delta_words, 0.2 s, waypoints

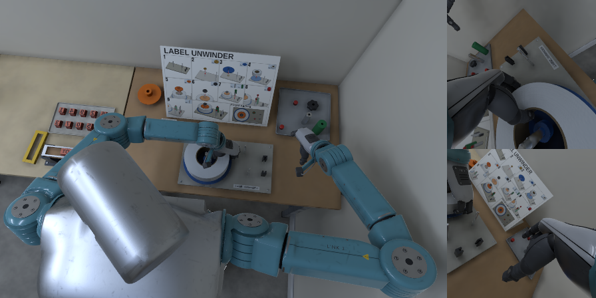R 253 891 305, 0 100 0, -22 0 97, 60, tips 15 -3 125, 15 100 125, 6 43 74. L 2 1021 315, -27 96 -1, -95 -27 -14, 42, tips 15 -19 124, 21 -76 125, 4 -77 125. Base. Camera 1077, 0 95 32, 100 0 0

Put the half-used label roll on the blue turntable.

R right 13 down 8 away 41 cw 5 close 14t500510500i500489500m500500500 L down 1 away 2 ccw 1 tipleft 1 open 2t500501500i500498500m500498500 B500500500
